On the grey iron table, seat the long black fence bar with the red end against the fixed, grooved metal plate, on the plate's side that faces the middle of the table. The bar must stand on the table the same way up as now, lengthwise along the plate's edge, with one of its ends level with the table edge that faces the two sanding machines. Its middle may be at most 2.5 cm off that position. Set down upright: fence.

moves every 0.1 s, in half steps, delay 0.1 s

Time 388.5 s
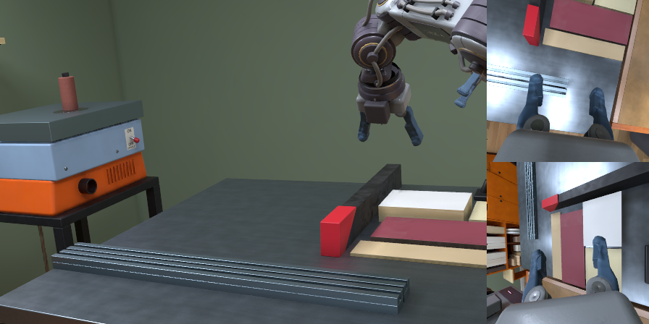C513 R618551585434573483523542588072e652484546 L557552492520586547587507451072e569508410

hold
B503501495
B509504482
B518507465
B526509450
B532511439
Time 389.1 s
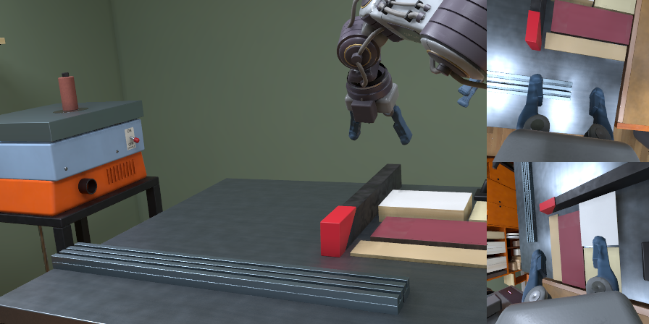C513 R620551587433573487529542586072e652484546 L553552499523586546583507445072e562508415

B535512432
B535512432
B532512437
B527510447
B519507462
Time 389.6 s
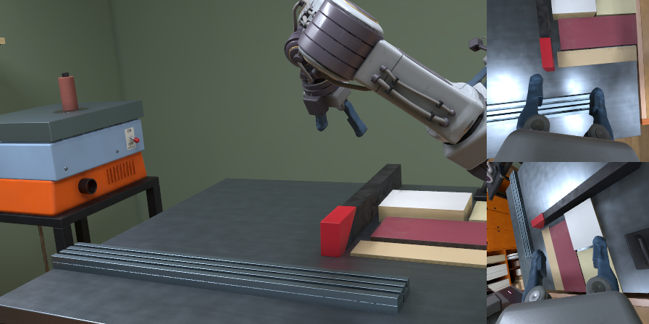C513 R628551595431573504549542577072e649484548 L542552525533586539568507427072e531508442

B510504479
hold
hold
hold
hold
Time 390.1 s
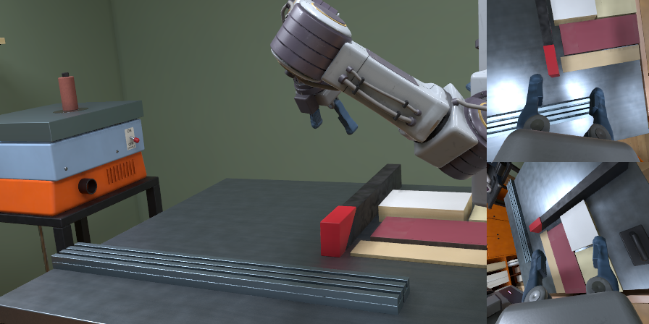C513 R630551597432573507553542574072e649484548 L541552532536586537564507423072e523508451

hold
L504508516501498497500
L509518537503496497500
L516534567504490494500
L523548592507488491500
L530560610508484488500
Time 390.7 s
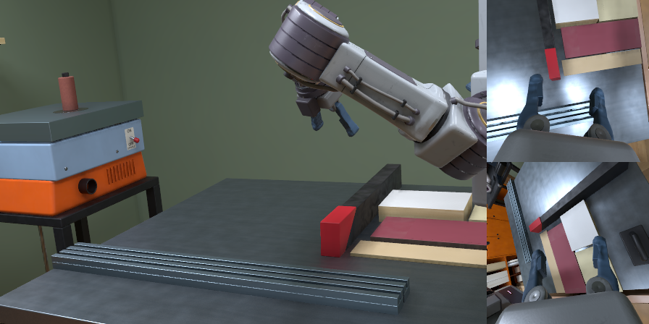C513 R630551597432573507553542574072e649484548 L542554536536585539565507424072e522509455

L534566620510484486500
L539568622510482486500
L541570623512482485500
L541572621512480487500
L543574621512480487500
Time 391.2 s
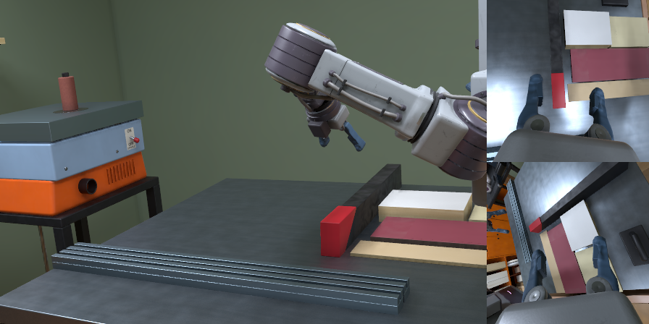C513 R630551597432573508553542574072e649484548 L549567560539580546573504432072e521515474

L544576620514478486500
L546578617516478486500
L546578613516476486500
L545574605517476487500
L540562585517478487500
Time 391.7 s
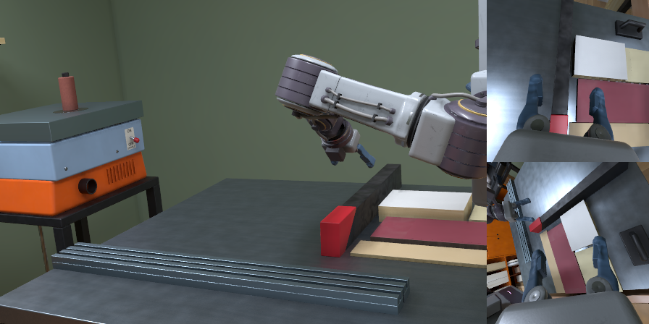C513 R630551597432573508553542574072e649484548 L558582584539571558583501444072e525528494

L532548563514482491500
L518530536511488494500
hold
hold
hold
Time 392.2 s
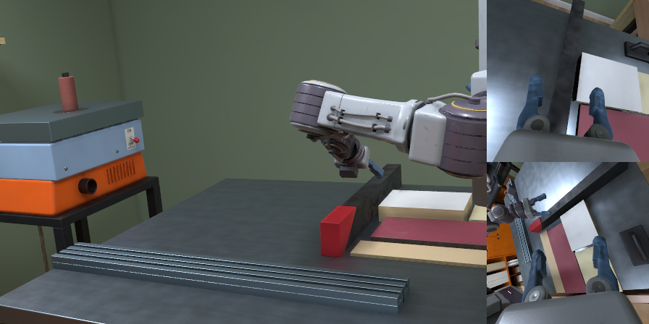C513 R630551597432573507553542574072e649484548 L564592596536564568588500453072e530538503

L500500500500498500500
hold
hold
hold
L504520511
L508540521
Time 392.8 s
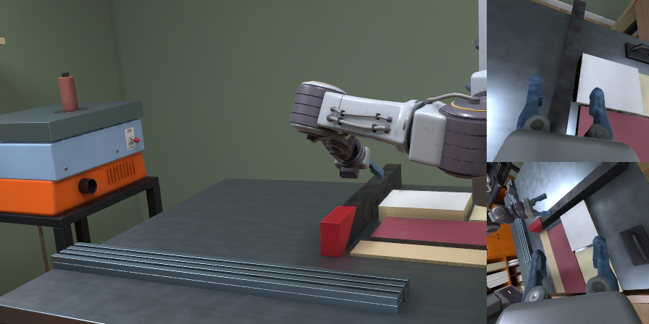C513 R630551597432573507553542574072e649484548 L564592596535564569589500454072e530538502

L512558526498500501500
L512562526
L510556520
L507546514
L505528507
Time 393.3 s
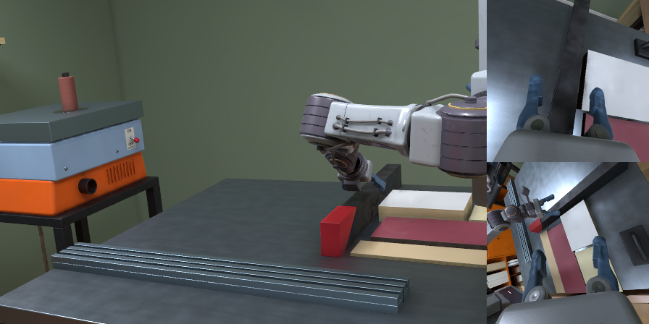C513 R630551597432573507553542574072e649484548 L566602601535564568589500454072e535545508

hold
hold
L498502501500500500460
L498500501500500500460
L500500500500500500460
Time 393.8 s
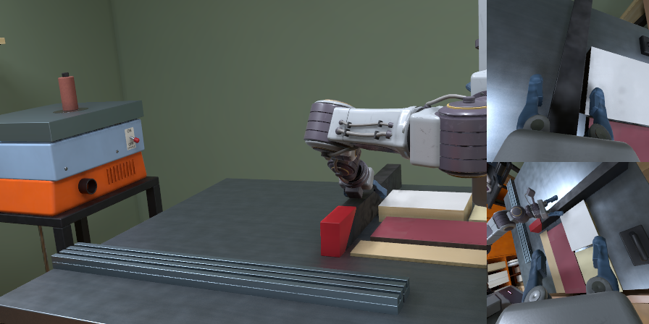C513 R630551597432573507553542574072e649484548 L566605602535564568589500454072e536547509

L500500500500500500460
L500500500500500500460
L500500500500500500460
L500500500500500500460
L498500501500500500460
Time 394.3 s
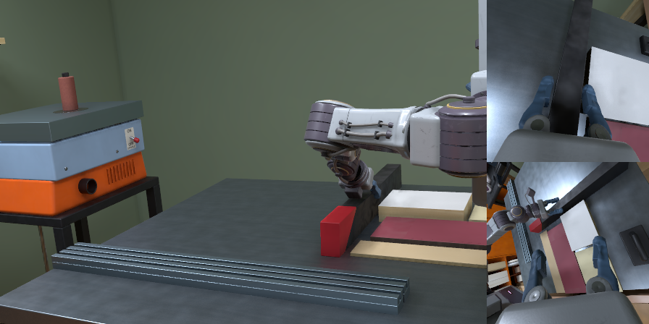C513 R630551597432573507553542574072e649484548 L567605601535564568589500454040e536547509

hold
hold
L498498501
L498484501
L498468501
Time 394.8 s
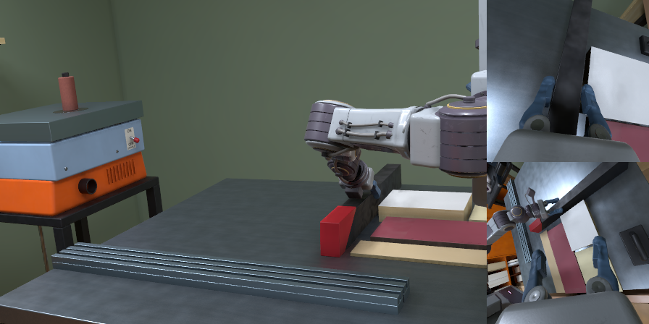C513 R630551597432573507553542574072e649484548 L567605601535564568589500454039e536547509

L498440501
L501416502
L498408501
L500418500
L499444503
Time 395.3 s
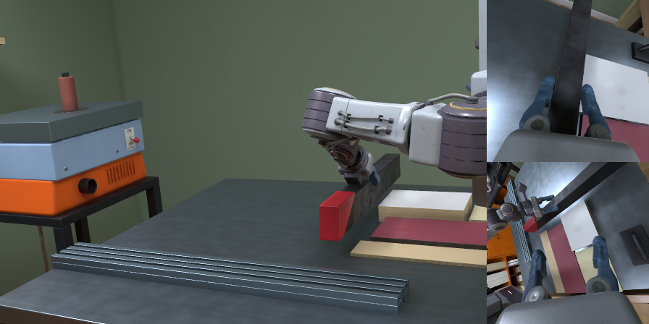C513 R630551597432573507553542574072e649484548 L566595601535565567589500454039e535540508

L499468503
hold
hold
hold
hold
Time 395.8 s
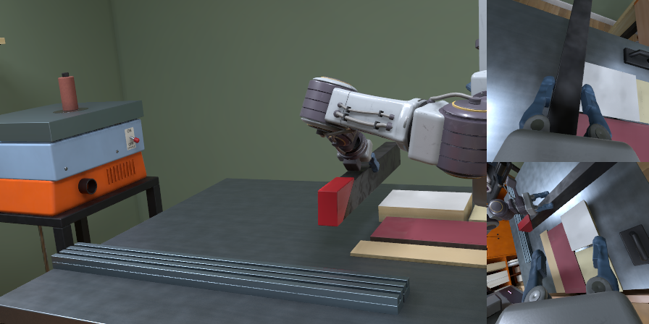C513 R630551597432573507553542574072e649484548 L566589601535565568589500454039e535537507

hold
hold
L499494503
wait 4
L486494497502496499500
L471494491502490499500
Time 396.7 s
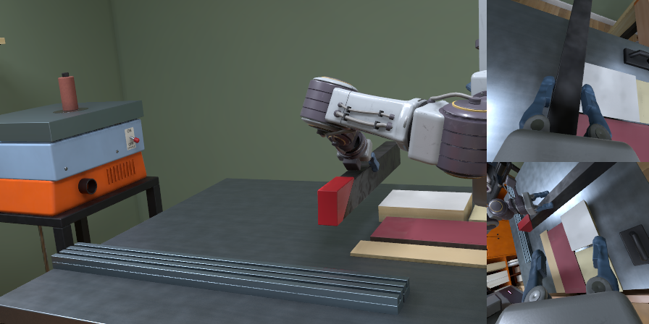C513 R630551597432573507553542574072e649484548 L566589602535565568589500454039e535537507

L448494485502480499500
L430494477500472500500
L410496471500464500500
L398496465500460500500
L390496462500456500500
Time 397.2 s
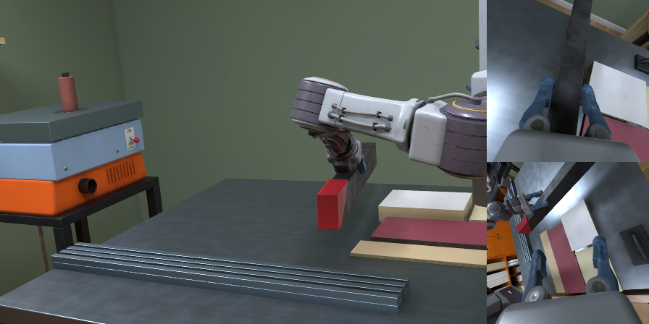C513 R630551597432573507553542574072e649484548 L556589598524564573595500468039e530536502

L387496459500456500500
L386494457500456500500
L387494454502456499500
L387494454502454499500
L388496452500454500500
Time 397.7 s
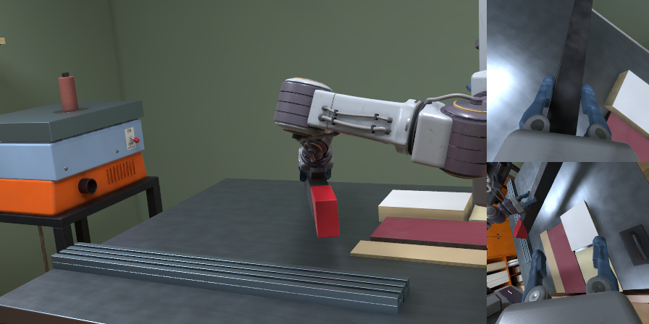C513 R630551597432573507553542574072e649484548 L533589590499564577600500501039e522535492

L390496451499456498500
L389496449500456500500
L389494449502454499500
L391494447503454501500
L393494446500454500500
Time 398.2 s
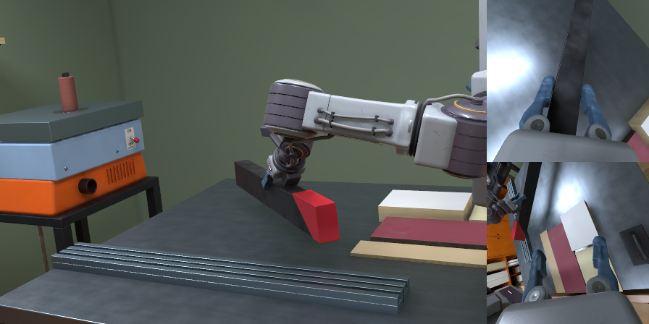C513 R630551597432573507553542574072e649484548 L511589581474565572594500534039e518534485

L392494444500454500500
L394494443500456500500
L395494441501454502500
L396494438501456502500
L398494438503454501500
